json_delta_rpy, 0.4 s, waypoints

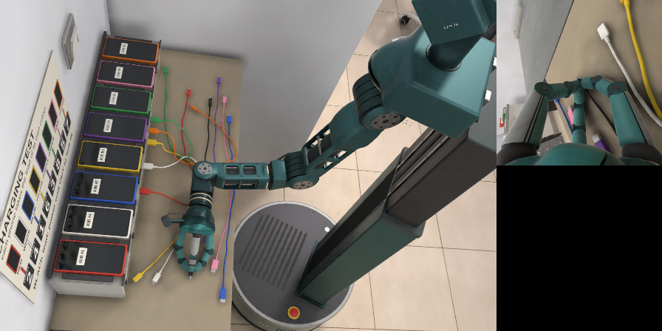R 302 391 17, -30 79 -53, 19 -50 -85, 3, tips 0 -4 147, 11 6 151, -11 6 151. Base. Camera 205 733 1228, 7 -49 -87, -89 -41 17

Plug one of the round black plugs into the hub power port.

{"arm": {"position": {"x": -0.6, "y": 0.6, "z": 21.2}, "rotation": {"roll": 0.0, "pitch": 0.1, "yaw": 0.0}, "grip": 0.00, "thumb": {"thumb_x": 0.0, "thumb_y": 1.2, "thumb_z": -1.0}, "index": {"index_x": -14.2, "index_y": -7.5, "index_z": -8.3}, "middle": {"middle_x": 13.0, "middle_y": -7.4, "middle_z": -8.2}}, "base": {"forward": -0.1, "left": 0.0, "turn_left": 0.0}}
